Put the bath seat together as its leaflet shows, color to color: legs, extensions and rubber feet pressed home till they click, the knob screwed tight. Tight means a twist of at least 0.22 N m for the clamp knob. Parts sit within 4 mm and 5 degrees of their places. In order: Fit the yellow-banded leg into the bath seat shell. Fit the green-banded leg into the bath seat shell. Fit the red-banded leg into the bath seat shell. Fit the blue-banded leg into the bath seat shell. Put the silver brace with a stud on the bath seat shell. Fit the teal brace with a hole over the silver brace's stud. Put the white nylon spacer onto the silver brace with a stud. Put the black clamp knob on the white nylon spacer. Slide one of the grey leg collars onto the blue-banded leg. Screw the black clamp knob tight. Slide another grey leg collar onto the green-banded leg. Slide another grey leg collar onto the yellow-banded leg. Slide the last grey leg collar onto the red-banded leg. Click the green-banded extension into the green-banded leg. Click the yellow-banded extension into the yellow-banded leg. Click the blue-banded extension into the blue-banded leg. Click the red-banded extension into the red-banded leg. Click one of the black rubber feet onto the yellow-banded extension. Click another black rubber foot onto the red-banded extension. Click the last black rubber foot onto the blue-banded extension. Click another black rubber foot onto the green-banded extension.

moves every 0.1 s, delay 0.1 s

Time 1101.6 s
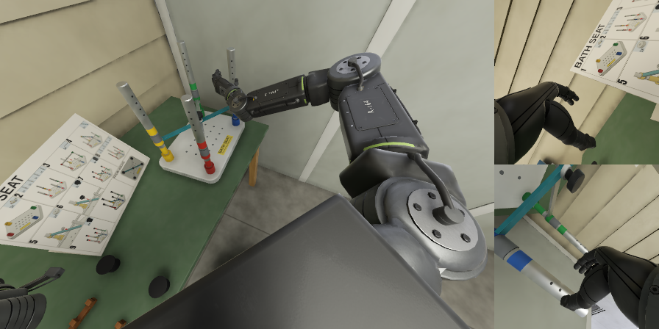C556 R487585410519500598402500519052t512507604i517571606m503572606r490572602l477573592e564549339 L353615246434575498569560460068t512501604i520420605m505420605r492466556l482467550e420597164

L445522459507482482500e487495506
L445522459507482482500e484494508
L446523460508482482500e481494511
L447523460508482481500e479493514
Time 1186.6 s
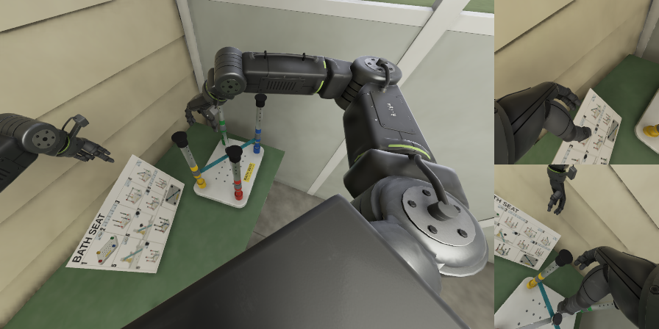C556 R473586348497600503408496539069t512499605i520580606m505580606r492534555l482532550e571549337 L390608329539592508578472444040t513487605i520434605m505434605r492466556l482467550e386562234

L467533461496477489500
L468535462496477489500e496509475
L469538463496477489500e497508478
L470541465496476489500
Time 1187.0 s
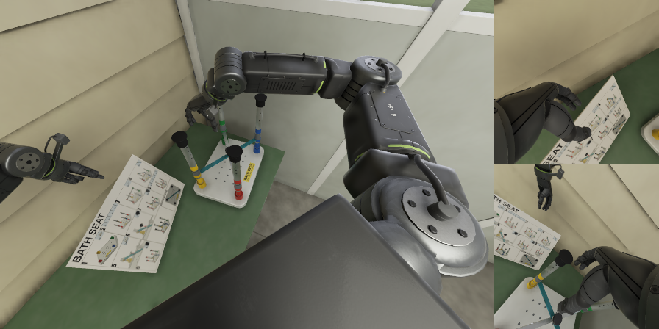C556 R473586348497600503408496539069t512499605i520580606m505580606r492534555l482532550e571549337 L380619317547587515585460466040t513487605i520434605m505434605r492466556l482467550e385566225

L473543468496477490500
L479541474496480491500
L486535482497484493500
L493524489
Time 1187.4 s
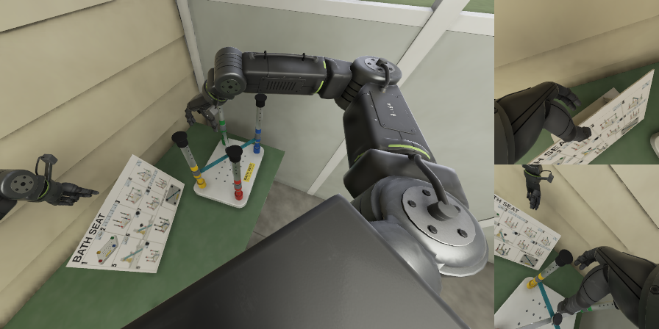C556 R473586348497600503408496539069t512499605i520580606m505580606r492534555l482532550e571549337 L372631309552582523586450488040t513487605i520434605m505434605r492466556l482467550e385569221

L497513495499495498500
hold
hold
L501499499
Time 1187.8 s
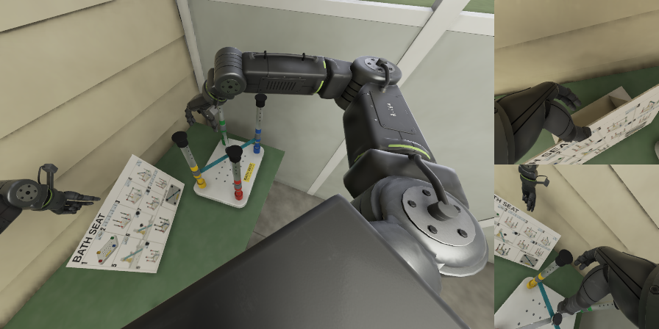C556 R473586348497600503408496539069t512499605i520580606m505580606r492534555l482532550e571549337 L371636307553581525584447494040t513487605i520434605m505434605r492466556l482467550e385570221

hold
L502500499
L506506501
L511513503
L514519506
L516521506
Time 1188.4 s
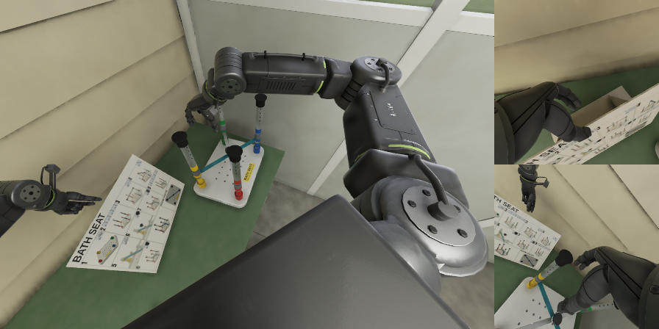C556 R473586348497600503408496539069t512499605i520580606m505580606r492534555l482532550e571549337 L372638308553581525585447494040t513487605i520434605m505434605r492466556l482467550e386572223

L514519506
L511515504
hold
hold
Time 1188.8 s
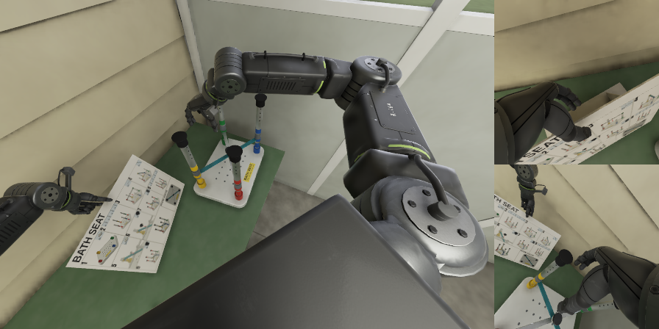C556 R473586348497600503408496539069t512499605i520580606m505580606r492534555l482532550e571549337 L376644309553581525585447494040t513487605i520434605m505434605r492466556l482467550e387575225

hold
hold
Lt500496500i500503500m500503500
Lt500494500i500505500m500505500
Li500505500m500505500
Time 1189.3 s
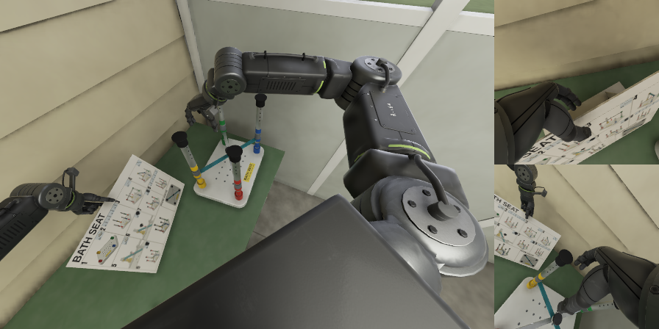C556 R473586348497600503408496539069t512499605i520580606m505580606r492534555l482532550e571549337 L377645310553581525585447494037t513485605i520436605m505436605r492466556l482467550e387575225

Lt500495500i500505500m500505500
Lt500495500i500505500m500505500
Lt500495500i500505500m500505500
Lt500495500i500505500m500505500
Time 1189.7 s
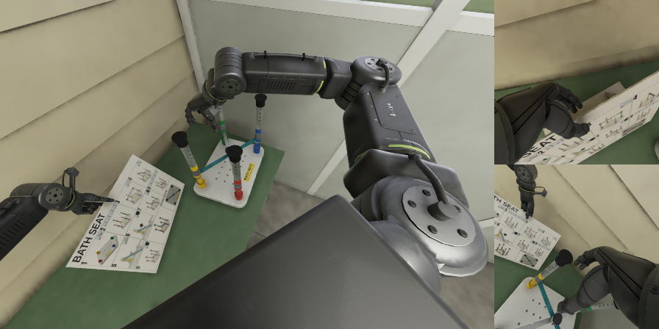C556 R473586348497600503408496539069t512499605i520580606m505580606r492534555l482532550e571549337 L377645310553581525585447494024t513479605i520442605m505442605r492466556l482467550e387575225

Lt500495500i500505500m500505500
Lt500494500i500505500m500505500
Lt500499500i500505500m500505500
Lt500500499i500505500m500505500
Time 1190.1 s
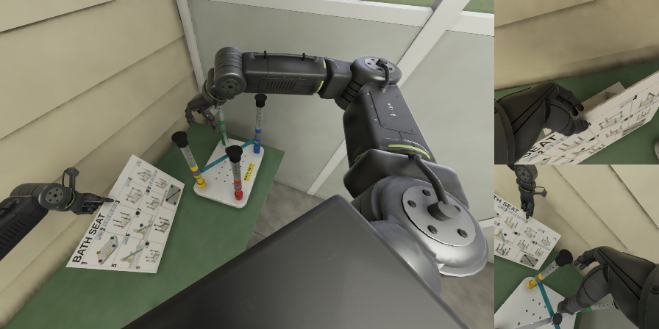C556 R473586348497600503408496539069t512499605i520580606m505580606r492534555l482532550e571549337 L377645310553581525585447494014t513475605i520448605m505448606r492466556l482467550e387575225

L501500499i500505500m500505500
Li500505500m500506500
Li500506500m500506500
Lt500496499i500502499m500501499
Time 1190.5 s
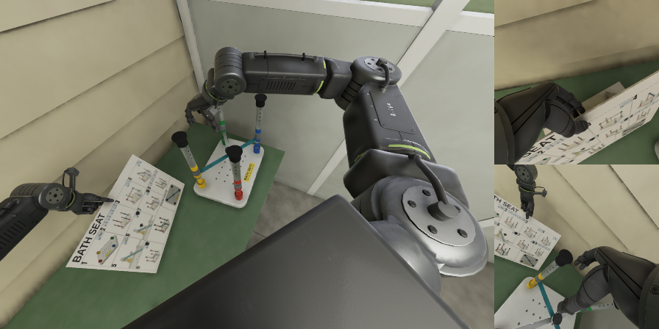C556 R473586348497600503408496539069t512499605i520580606m505580606r492534555l482532550e571549337 L377645310553581525585447494009t513476604i520454606m505455606r492466556l482467550e387575225

Lt501487497i499504498m500503497r500500498l500500499
Lt502478492i498508495m499507494l501500498
Lt503472487i497510494m499511493r500500497
Lt503477489l501500498
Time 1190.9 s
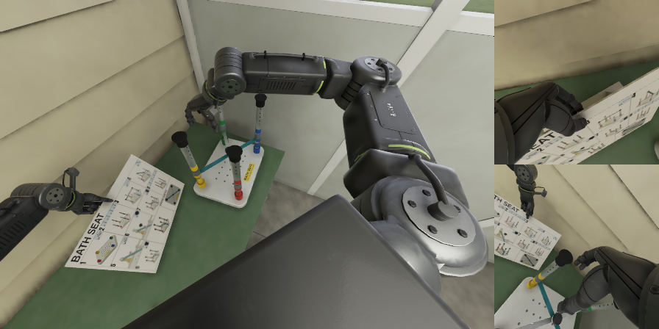C556 R473586348497600503408496539069t512499605i520580606m505580606r492534555l482532550e570549337 L377645310553581525585447494000t513469603i519458604m504458603r492466554l482467549e387575225

Li497511495m500510495r500500498l501500498
L500499499t503478490r500500498
L498499494500504500500r500500498l500500498
L495499487500510500500m501510494r500500498l500500498
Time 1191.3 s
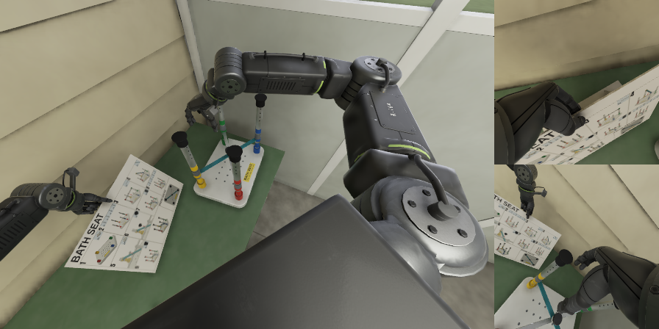C556 R473586348497600503408496539069t512499605i520580606m505580606r492534555l482532550e571549337 L377645309553581525585447493000t512468603i515458604m503458603r492466551l483467546e387575224

L491499479500517500500
L488499473500522500500t503477489i501511494r500500498l500500498
L486499471500524500500
L485499470500523500500
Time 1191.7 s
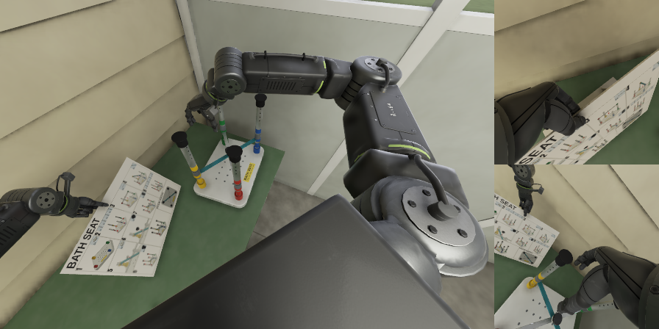C556 R473586348497600503408496539069t512499605i520580606m505580606r492534555l482532550e571549337 L374645302557581514582447477000t515468603i519458604m504460603r492467549l482467544e386574220

L485499469500519500500t500478489i497511494m500508495r500499499l500499499e497493483
L484499466501515500500e496492481
L483499463500512500500t498477489m500506497r500499499
L483499461500510500500t498478489i500513494l500499499
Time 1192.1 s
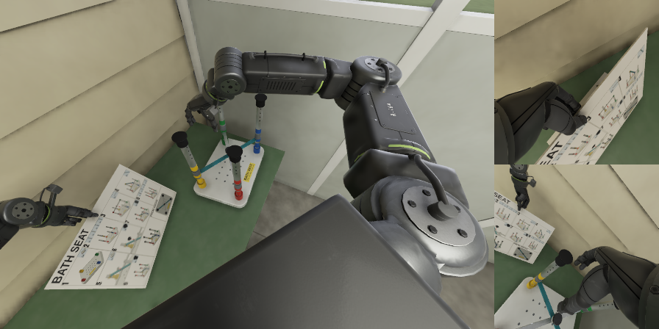C556 R473587348497600503408496539069t512499605i520580606m505580606r492534555l482532550e571549337 L369645294558581505577447463000t515468603i516457604m504461602r492466548l482466543e385572213

L483499461500510500500
L483499461500510500500t497479489i501514493m501506496r499499499
L483499462500510500500
L483499462500509500500
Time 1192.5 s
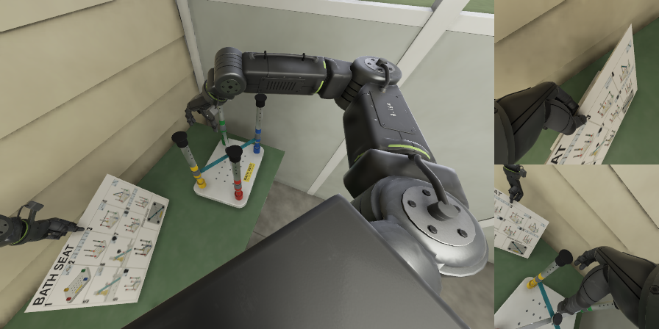C556 R473586348497600503408496539069t512499605i520580606m505580606r492534555l482532550e571549337 L364645282558581499572448455000t516468603i516456604m503462602r492465547l482465543e385569206

L484499465500509500500
L487499468500508500500t495479489m501504497r500499500
L491499477
hold
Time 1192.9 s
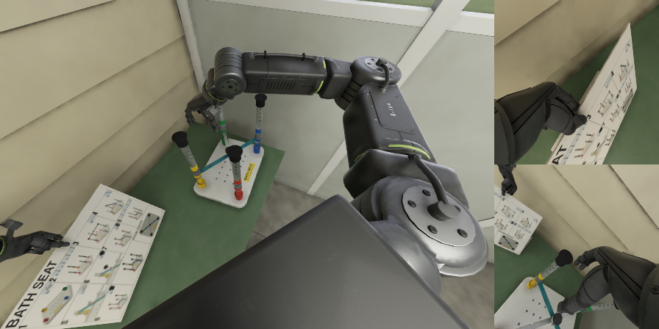C556 R473586348497600503408496539069t512499605i520580606m505580606r492534555l482532550e571549337 L359645270558581493568448448000t516468603i517456604m503462601r491464547l482465543e385568201

hold
Lt494478489i499514493m502504498
L501499499
hold
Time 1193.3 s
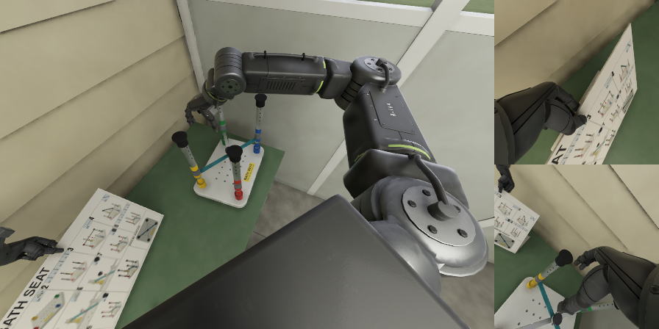C556 R473586348497600503408496539069t512499605i520580606m505580606r492534555l482532550e571549337 L358645269558581493567448448000t516468603i518457604m505461602r491464547l482465543e385568200

Lt492478489m499505498
hold
hold
L502498500
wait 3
L500500499500502500500
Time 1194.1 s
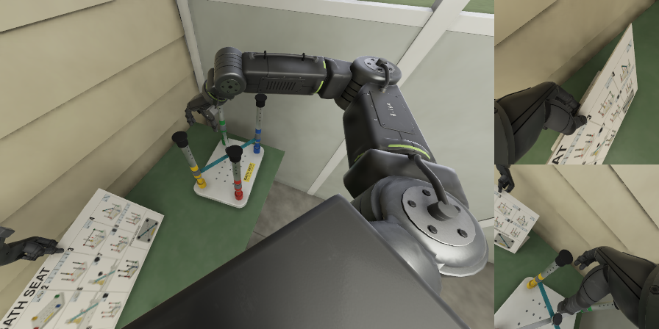C556 R473586348498600503408496539069t512499605i520580606m505580606r492534555l482532550e571549337 L358645269558581492567448448000t515469603i518457604m506460603r491464547l482465543e385568200

L498502499500503500500t491478489i498513494m498505497
L498503498500505500500
L499503497500506499500t491477488i498511495m499504497
L503503495500507499500i496507497m501500500
